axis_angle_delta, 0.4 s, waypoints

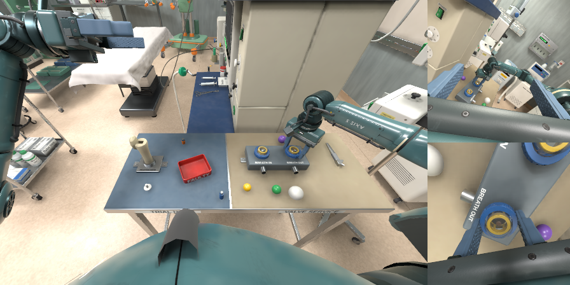R 473 -377 64, -1 -1 -100, 85 53 -1, 55. L 501 90 448, 6 -100 -7, -92 -8 39, 110. Base. Head -9 46. Camera 109 -12 536, 69 -10 -72, -15 -99 0

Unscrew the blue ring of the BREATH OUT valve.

right position: 0.2 -0.1 0.2; rotation: 0.01 0.02 1.00 46.5; gripper: 6.7
left position: 0.0 0.0 0.0
base: 0.0 0.0 0.0
